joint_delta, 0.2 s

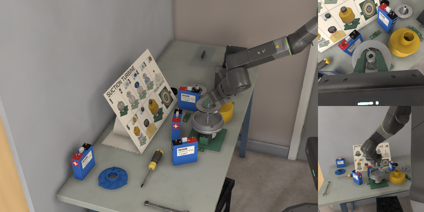R joints 5 27 89 136 -40 71, 598 -97 194, 45 -49 -75, -74 -68 0, 23. Torso joints 416. Camera 635 1287 1129, 10 -82 -57, -99 -10 -3

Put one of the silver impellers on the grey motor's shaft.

R499504502495503508490
